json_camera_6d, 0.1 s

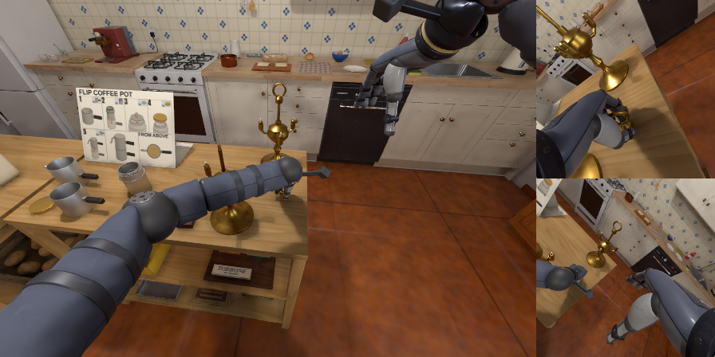R 204 -125 400, 0 74 67, -10 -67 74, 96, tips 15 -12 123, 21 106 124, 4 106 125, -13 107 122, -28 104 102. L 58 55 725, 0 74 67, 6 67 -74, 17, tips 15 -32 124, 21 -63 125, 4 -65 125, -12 -59 122, -28 -61 109. Base. Camera 560, 0 -74 -67
{"right": {"position": [0.204, -0.125, 0.400], "rotation": [-0.995, 0.069, -0.076, -0.103, -0.668, 0.737], "gripper": 0.096, "thumb": [0.015, -0.012, 0.123], "index": [0.021, 0.106, 0.124], "middle": [0.004, 0.106, 0.125], "ring": [-0.013, 0.107, 0.122], "little": [-0.028, 0.104, 0.102]}, "left": {"position": [0.058, 0.055, 0.725], "rotation": [0.998, -0.037, 0.045, 0.059, 0.673, -0.737], "gripper": 0.017, "thumb": [0.015, -0.032, 0.124], "index": [0.021, -0.063, 0.125], "middle": [0.004, -0.065, 0.125], "ring": [-0.012, -0.059, 0.122], "little": [-0.028, -0.061, 0.109]}, "base": [0.000, 0.000, 0.000]}

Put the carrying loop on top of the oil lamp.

{"right": {"position": [0.204, -0.125, 0.400], "rotation": [-0.995, 0.070, -0.076, -0.103, -0.669, 0.736], "gripper": 0.096, "thumb": [0.015, -0.012, 0.123], "index": [0.021, 0.106, 0.124], "middle": [0.004, 0.106, 0.125], "ring": [-0.013, 0.107, 0.122], "little": [-0.028, 0.104, 0.102]}, "left": {"position": [0.054, 0.027, 0.696], "rotation": [0.999, -0.025, 0.033, 0.041, 0.667, -0.744], "gripper": 0.003, "thumb": [0.016, -0.047, 0.119], "index": [0.020, -0.054, 0.123], "middle": [0.004, -0.059, 0.123], "ring": [-0.012, -0.059, 0.122], "little": [-0.028, -0.061, 0.109]}, "base": [0.000, 0.000, 0.000]}
